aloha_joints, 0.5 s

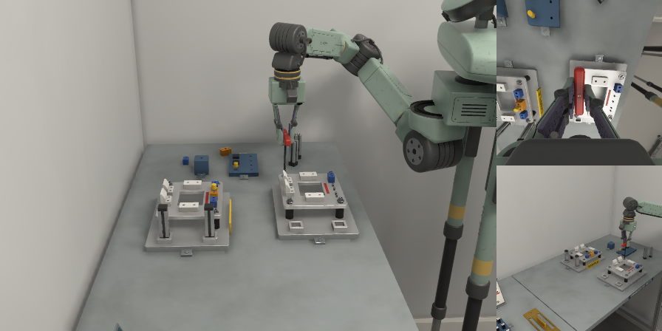R joints 62 116 -62 113 -55 103 -40, 594 24 165, 1 0 -100, -98 -20 0, 14. Torso joints 569. Base. Camera 527 1350 669, 11 -91 -40, -99 -12 -1
[1.082, 2.019, -1.075, 1.965, -0.958, 1.803, -0.704, 0.12, 0.569, 0.000, 0.000, 0.000]

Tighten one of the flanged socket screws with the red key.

[1.097, 2.046, -1.095, 1.966, -0.941, 1.774, -0.339, 0.00, 0.569, 0.000, 0.000, 0.000]
